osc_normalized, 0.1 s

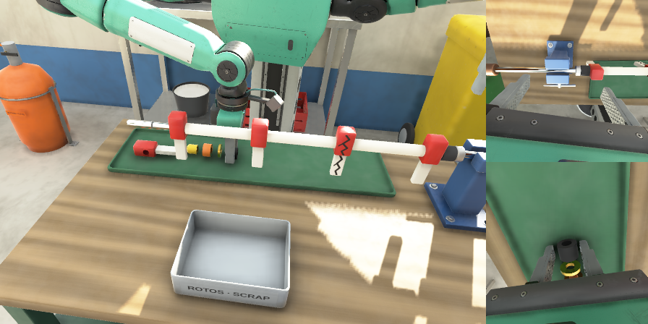R 474 12 20, 1 0 -100, 99 17 1, 39. L 507 474 264, 0 0 -100, 0 -100 0, 110. Camera 1035 193 454, -76 -21 -62, -29 96 3

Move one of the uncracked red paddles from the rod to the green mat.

[-0.005, -0.003, 0.057, 0.000, 0.000, 0.000, 0.30, 0.000, 0.000, 0.000, 0.000, 0.000, 0.000, -1.00]
